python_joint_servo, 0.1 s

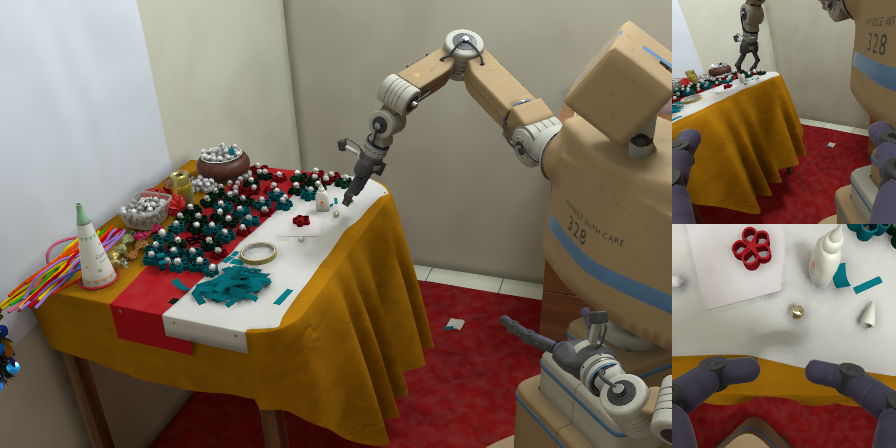R joints 1 118 0 114 -65 -2 -103, 369 -579 66, 32 -30 -90, -72 -69 -2, 31, tips 0 -25 130, 0 23 131. L joints 34 49 -19 121 -58 38 139, 304 106 131, -16 -99 -7, -98 16 -13, 126, tips 0 75 146, 0 -74 147. Torso joints 307. Camera 945 878 869, -30 -82 -49, -92 38 -8
right.servo_j([0.022, 2.063, -0.005, 1.998, -1.137, -0.037, -1.800])
right.gripper.move(0.031)
right.move_thumb(0.000, -0.025, 0.130)
right.move_index(0.000, 0.023, 0.131)
left.servo_j([0.592, 0.851, -0.325, 2.107, -1.007, 0.670, 2.434])
left.gripper.move(0.126)
left.move_thumb(0.000, 0.075, 0.146)
left.move_index(0.000, -0.074, 0.147)
torso.move(0.307)

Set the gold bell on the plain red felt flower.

right.servo_j([-0.095, 2.093, 0.040, 1.955, -1.126, -0.086, -1.685])
right.gripper.move(0.029)
right.move_thumb(0.000, -0.023, 0.130)
left.servo_j([0.591, 0.851, -0.325, 2.106, -1.007, 0.670, 2.433])
